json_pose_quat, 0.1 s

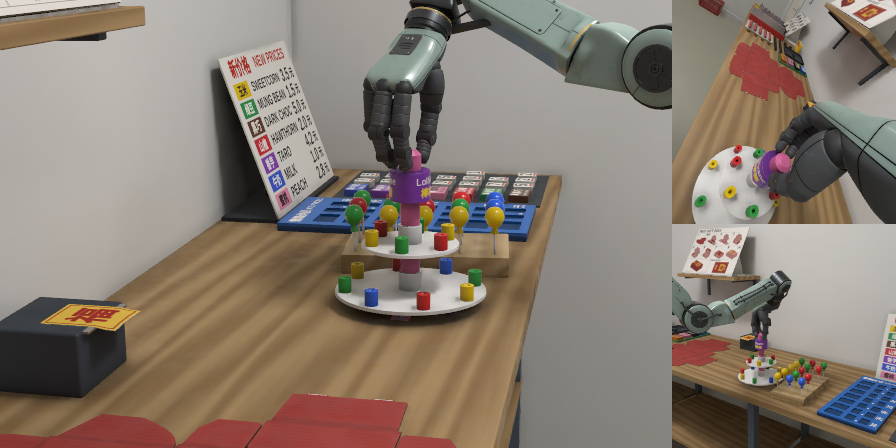R 650 -100 1058, 0 0 -100, 36 93 0, 34, tips 20 30 148, 31 83 150, 9 83 149, -13 49 80. Base. Camera 317 1330 1324, 28 -93 -24, -96 -29 -2
{"arm": {"position": [0.650, -0.100, 1.058], "rotation": [0.001, -0.185, -0.983, 0.002], "gripper": 0.034, "thumb": [0.020, 0.030, 0.148], "index": [0.031, 0.083, 0.150], "middle": [0.009, 0.083, 0.149], "ring": [-0.013, 0.049, 0.080]}, "base": [0.000, 0.000, 0.000]}

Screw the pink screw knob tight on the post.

{"arm": {"position": [0.650, -0.100, 1.057], "rotation": [0.001, -0.186, -0.983, 0.002], "gripper": 0.027, "thumb": [0.020, 0.034, 0.148], "index": [0.031, 0.079, 0.150], "middle": [0.009, 0.079, 0.149], "ring": [-0.013, 0.049, 0.079]}}
